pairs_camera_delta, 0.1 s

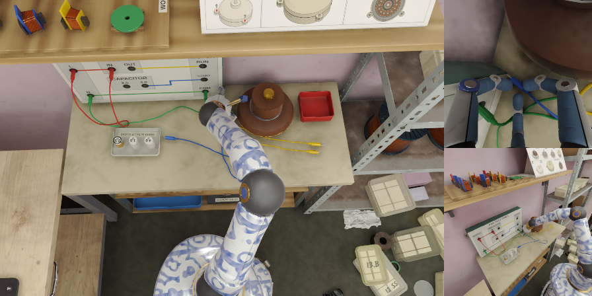R -3 -147 1251, 10 -22 97, -13 96 23, 21, tips 0 -19 133, 16 9 133, -16 9 132. Base. Camera 1129, -1 -36 -93

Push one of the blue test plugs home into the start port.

position x=+1 y=+1 z=+6 rotation rx=+0.0 ry=+0.1 rz=+0.0 grip=+1 thumb thumb_x=+0 thumb_y=+0 thumb_z=+0 index index_x=+0 index_y=+0 index_z=+0 middle middle_x=+0 middle_y=+0 middle_z=+0 | base forward=+0 left=+0 turn_left=+0.0
